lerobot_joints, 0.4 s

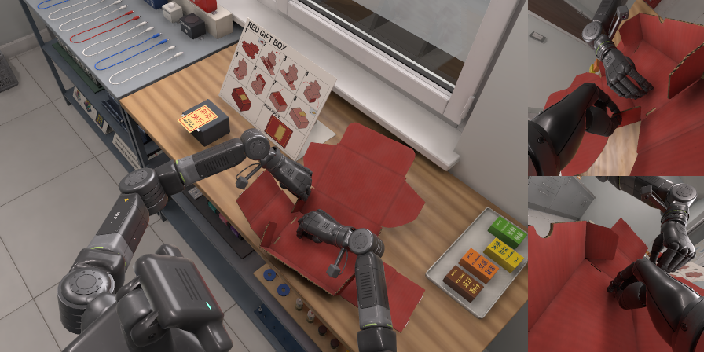R joints 59 14 -52 65 100 -58 -68, 563 60 15, 9 44 -89, 0 90 44, 0, tips 14 54 117, 24 49 125, 3 48 124, -12 51 122, -28 53 109. L joints 77 32 -63 71 98 -63 -67, 622 116 87, 32 -8 -95, 0 100 -9, 0, tips 14 -42 122, 17 -54 123, 6 -45 63, -10 -42 56, -22 -42 51. Torso joints 231. Base. Camera -34 -258 1115, 50 38 -78, 60 -80 -1
{"right_j1.pos": 59.5, "right_j2.pos": 13.9, "right_j3.pos": -51.7, "right_j4.pos": 64.6, "right_j5.pos": 99.6, "right_j6.pos": -57.7, "right_j7.pos": -68.3, "right_grip.pos": 0, "right_thumb_x.pos": 14.2, "right_thumb_y.pos": 53.6, "right_thumb_z.pos": 117.2, "right_index_x.pos": 23.8, "right_index_y.pos": 49.5, "right_index_z.pos": 124.7, "right_middle_x.pos": 3.2, "right_middle_y.pos": 48.2, "right_middle_z.pos": 124.4, "right_ring_x.pos": -12.4, "right_ring_y.pos": 51.3, "right_ring_z.pos": 121.9, "right_little_x.pos": -27.5, "right_little_y.pos": 52.9, "right_little_z.pos": 109.3, "left_j1.pos": 77.1, "left_j2.pos": 32.3, "left_j3.pos": -63.4, "left_j4.pos": 70.7, "left_j5.pos": 97.7, "left_j6.pos": -63.5, "left_j7.pos": -67.3, "left_grip.pos": 0, "left_thumb_x.pos": 14.3, "left_thumb_y.pos": -42.3, "left_thumb_z.pos": 121.6, "left_index_x.pos": 16.6, "left_index_y.pos": -53.7, "left_index_z.pos": 123.4, "left_middle_x.pos": 6.5, "left_middle_y.pos": -44.8, "left_middle_z.pos": 63.0, "left_ring_x.pos": -10.3, "left_ring_y.pos": -41.8, "left_ring_z.pos": 56.1, "left_little_x.pos": -21.8, "left_little_y.pos": -41.9, "left_little_z.pos": 51.0, "t1.pos": 231.2, "forward.pos": 0.0, "left.pos": 0.0, "turn_left.pos": 0.0}

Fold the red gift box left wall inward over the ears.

{"right_j1.pos": 58.9, "right_j2.pos": 13.7, "right_j3.pos": -52.3, "right_j4.pos": 63.7, "right_j5.pos": 99.0, "right_j6.pos": -57.6, "right_j7.pos": -69.0, "right_grip.pos": 0, "right_thumb_x.pos": 10.7, "right_thumb_y.pos": 39.9, "right_thumb_z.pos": 121.6, "right_index_x.pos": 25.4, "right_index_y.pos": 51.5, "right_index_z.pos": 125.8, "right_middle_x.pos": 3.3, "right_middle_y.pos": 48.8, "right_middle_z.pos": 124.6, "right_ring_x.pos": -12.4, "right_ring_y.pos": 51.9, "right_ring_z.pos": 121.8, "right_little_x.pos": -27.4, "right_little_y.pos": 52.9, "right_little_z.pos": 109.4, "left_j1.pos": 72.4, "left_j2.pos": 39.1, "left_j3.pos": -63.9, "left_j4.pos": 84.9, "left_j5.pos": 95.1, "left_j6.pos": -59.9, "left_j7.pos": -60.2, "left_grip.pos": 0, "left_thumb_x.pos": 20.5, "left_thumb_y.pos": -67.3, "left_thumb_z.pos": 108.6, "left_index_x.pos": 22.1, "left_index_y.pos": -28.1, "left_index_z.pos": 108.4, "left_middle_x.pos": 6.4, "left_middle_y.pos": -44.3, "left_middle_z.pos": 63.7, "left_ring_x.pos": -10.3, "left_ring_y.pos": -42.8, "left_ring_z.pos": 55.7, "left_little_x.pos": -21.3, "left_little_y.pos": -41.5, "left_little_z.pos": 51.1, "t1.pos": 230.8, "forward.pos": -0.2, "left.pos": -0.1, "turn_left.pos": 0.0}
